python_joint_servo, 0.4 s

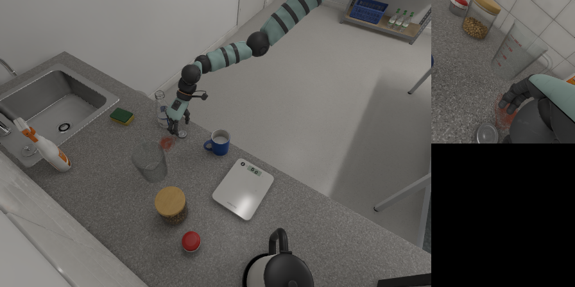R joints 35 42 48 -34 -53 0, 622 -285 971, 0 0 -100, 100 -2 0, 60, tips 15 9 124, 24 84 125, 5 84 125, -11 40 66, -27 38 60. Torso joints 427. Base. Camera 1064 196 1758, -48 -32 -82, -57 82 1
arm.servo_j([0.607, 0.725, 0.844, -0.593, -0.921, 0.006])
arm.gripper.move(0.060)
arm.move_thumb(0.015, 0.009, 0.124)
arm.move_index(0.024, 0.084, 0.125)
arm.move_middle(0.005, 0.084, 0.125)
arm.move_ring(-0.011, 0.040, 0.066)
arm.move_little(-0.027, 0.038, 0.060)
torso.move(0.427)
base.move(0.000, 0.000, 0.000)

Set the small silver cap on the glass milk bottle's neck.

arm.servo_j([0.596, 0.739, 0.698, -0.500, -0.807, -0.102])
arm.move_index(0.024, 0.085, 0.125)
arm.move_ring(-0.011, 0.040, 0.067)
arm.move_little(-0.027, 0.037, 0.060)
